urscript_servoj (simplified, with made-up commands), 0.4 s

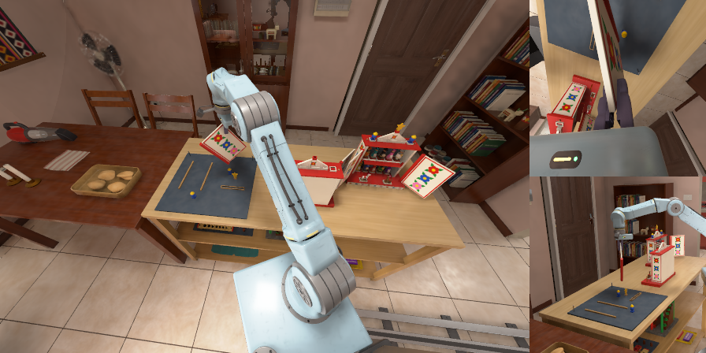R joints -11 47 -7 57 -16 91 58, 701 108 316, 0 9 -100, 99 16 1, 5. Torso joints 586. Base. Head -19 49. Camera 14 160 770, 62 -21 -76, -32 -95 0
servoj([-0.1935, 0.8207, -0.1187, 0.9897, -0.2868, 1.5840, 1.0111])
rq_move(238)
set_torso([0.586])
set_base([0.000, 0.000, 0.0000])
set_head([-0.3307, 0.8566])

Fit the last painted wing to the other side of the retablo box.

servoj([-0.1090, 0.7478, -0.0276, 1.0820, -0.3842, 1.6033, 0.7079])
rq_move(255)
set_base([0.000, 0.000, -0.0001])
